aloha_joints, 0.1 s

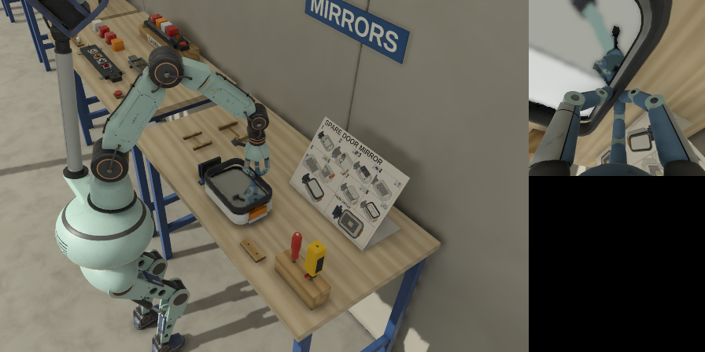R joints 26 21 103 6 47 -27, 424 -208 104, 1 1 -100, 100 -5 1, 6, tips 0 -14 146, 5 8 144, -5 8 143. Torso joints 258. Base. Camera -393 -1263 1241, 48 59 -65, 79 -61 2
[0.452, 0.374, 1.799, 0.103, 0.828, -0.471, 0.04, 0.000, -0.014, 0.146, 0.005, 0.008, 0.144, -0.005, 0.008, 0.143, 0.258, 0.000, 0.000, 0.000]

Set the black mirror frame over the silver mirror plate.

[0.447, 0.378, 1.800, 0.090, 0.824, -0.458, 0.20, 0.000, 0.016, 0.125, -0.022, -0.013, 0.117, 0.022, -0.012, 0.116, 0.258, 0.000, 0.000, 0.000]
